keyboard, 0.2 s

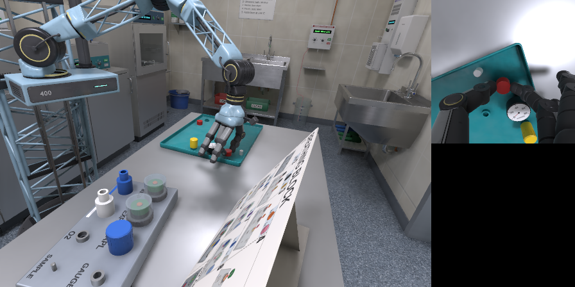R 74 406 802, -3 100 -3, -73 -5 -69, 22, tips 0 -24 175, 30 104 172, 0 22 177, -30 107 171. Base. Camera 439, 3 43 90, 100 -6 0

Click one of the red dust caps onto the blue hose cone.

> a2 r29 s2 x15 index 0 -2 1
